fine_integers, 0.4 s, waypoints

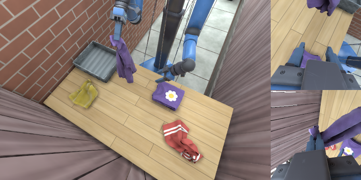R 573 -76 507, 74 19 -64, -59 -26 -76, 6. L 509 168 222, 20 -60 -78, -95 -30 -1, 60. Base. Camera 958 272 977, -34 -23 -91, -50 86 -3
57317,-7581,50666,-19586,13533,-7298,581,50935,16751,22209,21296,-15634,7610,5996,0,0,0

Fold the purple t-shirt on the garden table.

57360,-7543,51899,-19238,13491,-7354,735,51374,14922,20709,20102,-15457,8350,5996,13,9,3
